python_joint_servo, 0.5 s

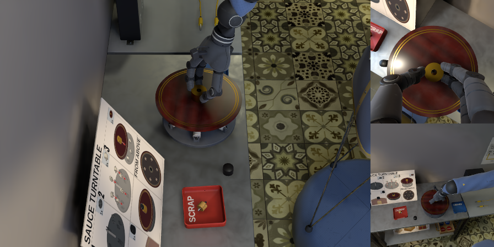R joints 135 13 -114 119 -52 13 -104, 646 126 133, 28 18 -94, 53 -85 -1, 31, tips 0 -25 176, 15 28 178, -15 30 178. Torso joints 452. Base. Camera 555 1321 1422, 7 -64 -77, -99 -10 -1
arm.servo_j([2.352, 0.232, -1.983, 2.082, -0.908, 0.225, -1.811])
arm.gripper.move(0.031)
arm.move_thumb(0.000, -0.025, 0.176)
arm.move_index(0.015, 0.028, 0.178)
arm.move_middle(-0.015, 0.030, 0.178)
torso.move(0.452)
base.move(0.000, 0.000, 0.000)

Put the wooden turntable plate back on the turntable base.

arm.servo_j([2.347, 0.227, -1.997, 2.097, -0.895, 0.204, -1.801])
arm.gripper.move(0.017)
arm.move_thumb(0.000, 0.003, 0.164)
arm.move_index(0.015, 0.003, 0.169)
arm.move_middle(-0.015, 0.004, 0.170)
